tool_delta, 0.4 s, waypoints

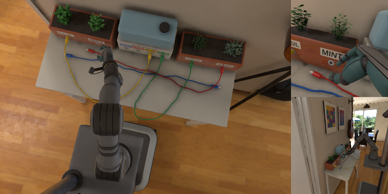R -193 1056 353, -56 78 29, 31 -13 94, 14, tips 13 21 104, 12 58 105, 5 36 62. Base. Camera 1138, 2 99 14, 100 -2 0

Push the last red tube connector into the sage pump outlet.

R502502537498501502499t500500500i500500500m500500500 B500500500
